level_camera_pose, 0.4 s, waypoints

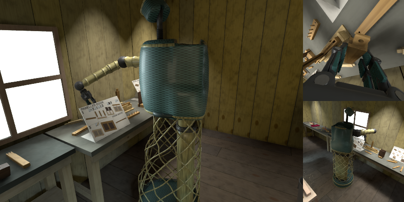R -604 561 1776, 36 90 26, -93 36 5, 40. Base. Camera 738, -1 29 96, 100 4 0
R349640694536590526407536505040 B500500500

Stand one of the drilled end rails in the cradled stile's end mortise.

R361625703544590502415542468030
